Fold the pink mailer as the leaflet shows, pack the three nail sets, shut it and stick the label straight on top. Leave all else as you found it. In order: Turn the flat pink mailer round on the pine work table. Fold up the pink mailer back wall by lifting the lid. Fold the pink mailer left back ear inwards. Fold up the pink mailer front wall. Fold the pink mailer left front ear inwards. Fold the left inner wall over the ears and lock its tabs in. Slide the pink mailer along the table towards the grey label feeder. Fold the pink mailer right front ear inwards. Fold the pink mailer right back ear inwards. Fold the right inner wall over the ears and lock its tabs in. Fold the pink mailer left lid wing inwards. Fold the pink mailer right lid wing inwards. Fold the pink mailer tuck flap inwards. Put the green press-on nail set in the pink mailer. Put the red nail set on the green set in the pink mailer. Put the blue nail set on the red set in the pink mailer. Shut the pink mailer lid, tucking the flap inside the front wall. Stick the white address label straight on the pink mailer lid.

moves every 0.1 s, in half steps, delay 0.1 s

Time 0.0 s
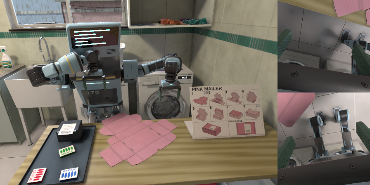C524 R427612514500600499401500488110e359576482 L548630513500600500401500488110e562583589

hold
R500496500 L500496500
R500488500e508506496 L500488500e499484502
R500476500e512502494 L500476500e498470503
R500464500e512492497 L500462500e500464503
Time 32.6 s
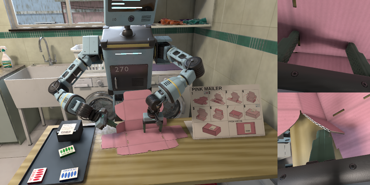C524 R465653471572565522507526404000e367610514 L517663471499599517400500492086e577571492

R574488477502462527500
R578496498512470530500
R568508523514480527500
R553514539512488520500
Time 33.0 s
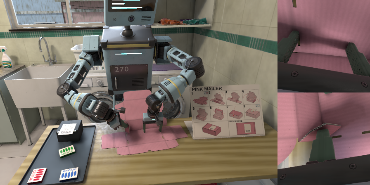C524 R480651468550577541526532409000e389607495 L517663471499599517400500492086e577571492

R532518543508494512500
R517516536505498507500e507504501
R507510523
R503504502
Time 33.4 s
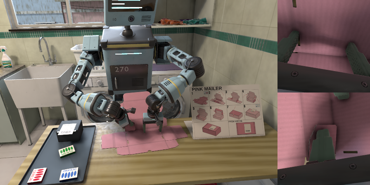C524 R486654477541578547527538412000e398607492 L517663471499599517400500492086e577571492

R502504471491504498500
R503506438482506496500
R508508409475506496500
R516510393472508496540
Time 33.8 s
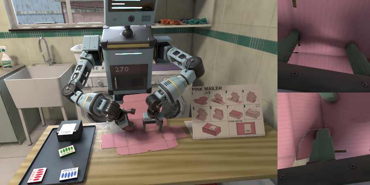C524 R487655469544581539525530408000e398606491 L517663471499599517400500492086e577571492

R528508387474508497540
R539506390478506498540
R541508400481504498540
R536516413486504499539
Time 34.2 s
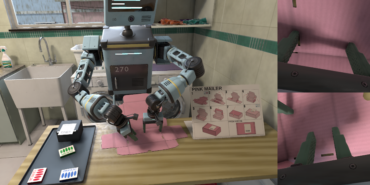C524 R493656446547586522521514403038e409603487 L517663471499599517400500492086e577571492

R524522440490504500500
R513522467
R504516485497502500500
hold
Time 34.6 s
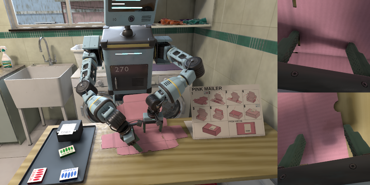C524 R498660436547586517520508402069e422600485 L517663471499599517400500492086e577571492

hold
hold
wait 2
R501504496
hold
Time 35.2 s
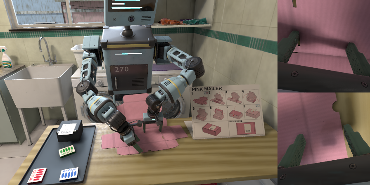C524 R498660436547587516520507402069e422600485 L517663471499599517400500492086e577571492

hold
hold
R501508496
R499514494
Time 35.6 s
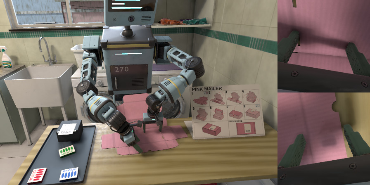C524 R498660436547587516520507402069e422600485 L517663471499599517400500492086e577571492

R501516496
R501514496
hold
hold
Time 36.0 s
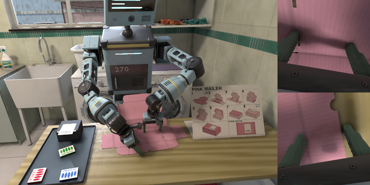C524 R498663435547587516520507402069e424600485 L517663471499599517400500492086e577571492

hold
R500508497
R500512497
R500512497500500500500
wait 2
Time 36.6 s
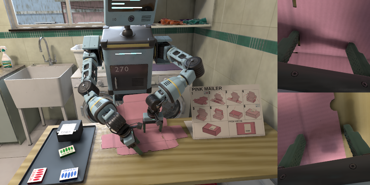C524 R498663435548586515520506402069e424600486 L517663471499599516400500492086e577571492

R498510503
R497508508
R494506513e483502499
R495506516
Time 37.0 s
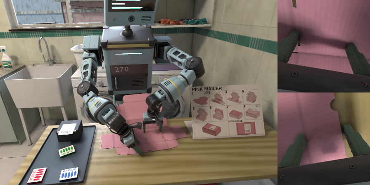C524 R498663435548586514520505402070e423601486 L517663471499599517400500492086e577571492

R497500513
R499494507
R504494495
R507498488
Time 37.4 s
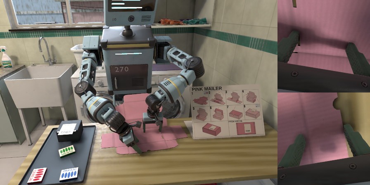C524 R497662437548587515519506402070e419601486 L517663471499599517400500494086e577571492

R506506487
R501514496
R498512506
R498508516
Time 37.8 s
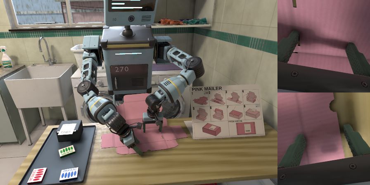C524 R497663435548586515520506402070e423600485 L517663471499599517400500494086e576571492

R498502516504498501500
R498496509
R501488506509498502500
R499478507512496502500
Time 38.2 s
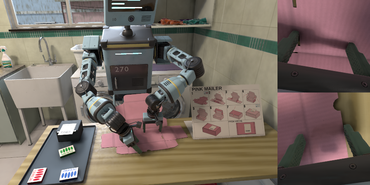C524 R497662437548586516520507402070e421601486 L517663471499599517400500494086e576571492

R501472508512496502500
R501468511512496502500
R500460516513496503500
R499456524515496504500
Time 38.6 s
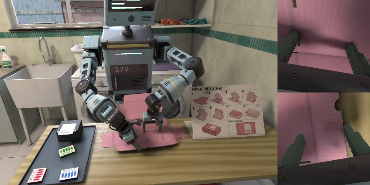C524 R496656438546586523521515403070e422598484 L517663471499599517400500494086e576571492

R496458537512494504500
R494466549511494506500
R491482562507496508500e452506503
R488498570501498508500e444512506
